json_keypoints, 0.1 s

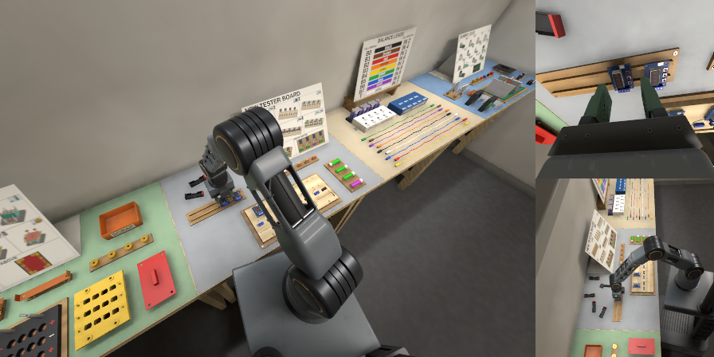R 482 172 57, 0 0 -100, 21 -98 0, 47. Base. Head -19 53. Camera 11 143 746, 57 -20 -80, -32 -95 0
{"arm": {"points": [481.7, 172.1, 176.8, 474.7, 204.8, 56.8, 488.8, 139.4, 56.8]}, "base": [0.0, 0.0, 0.000], "head": [-0.329, 0.921]}

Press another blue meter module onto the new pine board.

{"arm": {"points": [483.9, 175.9, 165.7, 477.2, 209.2, 45.9, 491.3, 143.9, 45.6]}}
